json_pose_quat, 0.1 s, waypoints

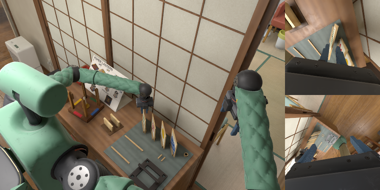R 618 -481 680, 0 0 -100, -67 -75 0, 110. L 729 61 191, 2 -2 -100, 77 -64 2, 22. Camera -52 -600 1392, 53 46 -71, 69 -73 4
{"right": {"position": [0.618, -0.481, 0.680], "rotation": [0.002, -0.934, 0.356, 0.002], "gripper": 0.110}, "left": {"position": [0.729, 0.061, 0.191], "rotation": [0.011, 0.906, 0.424, 0.004], "gripper": 0.022}}

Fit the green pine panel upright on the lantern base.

{"right": {"position": [0.619, -0.481, 0.680], "rotation": [-0.001, -0.937, 0.350, 0.000]}, "left": {"position": [0.729, 0.061, 0.182], "rotation": [0.013, 0.905, 0.426, 0.003]}}
